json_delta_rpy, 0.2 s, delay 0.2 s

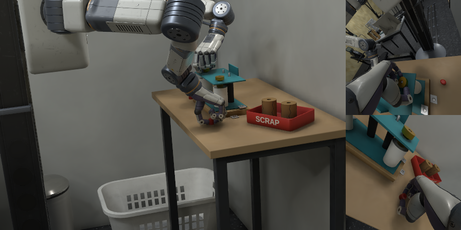R 483 -150 -1, 0 0 -100, 100 1 0, 5, tips 17 31 106, 18 59 108, 7 43 74, -10 40 66, -22 39 59. L 545 101 112, 0 1 -100, 80 60 0, 20, tips 20 -22 107, 17 -70 108, 7 -43 67, -10 -41 59, -22 -40 53. Base. Camera -4 -1795 540, 21 94 -28, 97 -24 -8

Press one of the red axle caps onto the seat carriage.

{"right": {"grip": 0.00, "thumb": {"thumb_x": -0.2, "thumb_y": 2.3, "thumb_z": -0.7}, "index": {"index_x": 0.4, "index_y": -2.5, "index_z": -1.4}, "middle": {"middle_x": 0.0, "middle_y": 0.1, "middle_z": -2.8}, "ring": {"ring_x": 0.1, "ring_y": -0.1, "ring_z": -2.5}, "little": {"little_x": 0.2, "little_y": 0.0, "little_z": -1.5}}, "left": {"rotation": {"roll": -0.1, "pitch": 0.0, "yaw": 0.5}, "grip": 0.19, "thumb": {"thumb_x": -1.1, "thumb_y": -0.7, "thumb_z": 0.0}, "middle": {"middle_x": 0.0, "middle_y": 0.1, "middle_z": 1.3}, "ring": {"ring_x": 0.0, "ring_y": 0.3, "ring_z": 1.3}, "little": {"little_x": 0.2, "little_y": 0.4, "little_z": 1.3}}}
